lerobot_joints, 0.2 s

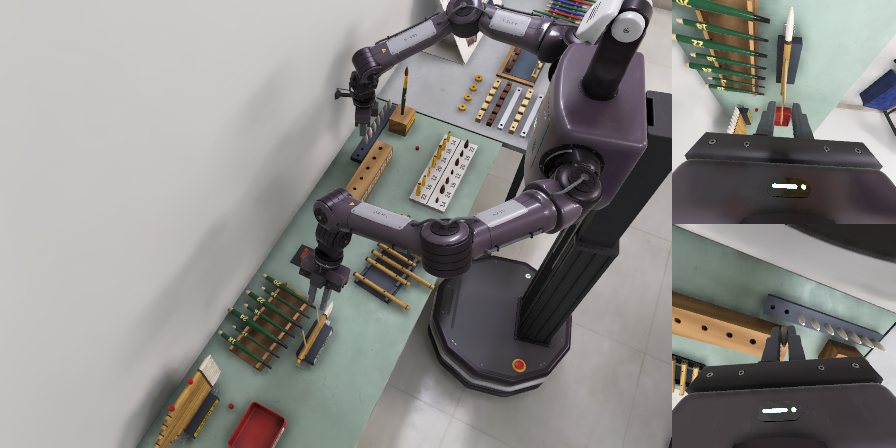R joints 90 21 -119 56 -65 16 118, 608 -205 895, 0 1 -100, 20 -98 -1, 10. L joints 99 46 -121 76 -77 -14 19, 564 440 967, 10 45 -89, -98 21 -1, 22. Torso joints 800. Base. Camera 331 986 2220, 17 -52 -84, -96 -27 -3
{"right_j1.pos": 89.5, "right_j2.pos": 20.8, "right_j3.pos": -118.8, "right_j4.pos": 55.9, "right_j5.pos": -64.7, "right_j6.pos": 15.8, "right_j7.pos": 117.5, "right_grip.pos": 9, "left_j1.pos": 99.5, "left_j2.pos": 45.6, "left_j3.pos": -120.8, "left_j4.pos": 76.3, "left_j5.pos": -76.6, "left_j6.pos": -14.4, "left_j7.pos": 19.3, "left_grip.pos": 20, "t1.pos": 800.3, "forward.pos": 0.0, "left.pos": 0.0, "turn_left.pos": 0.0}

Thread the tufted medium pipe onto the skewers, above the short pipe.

{"right_j1.pos": 92.8, "right_j2.pos": 22.7, "right_j3.pos": -116.5, "right_j4.pos": 60.6, "right_j5.pos": -67.4, "right_j6.pos": 17.8, "right_j7.pos": 117.9, "right_grip.pos": 0, "left_j1.pos": 106.0, "left_j2.pos": 42.2, "left_j3.pos": -124.1, "left_j4.pos": 79.2, "left_j5.pos": -82.5, "left_j6.pos": -8.1, "left_j7.pos": 29.2, "left_grip.pos": 20, "t1.pos": 800.3, "forward.pos": 0.0, "left.pos": -0.1, "turn_left.pos": 0.0}
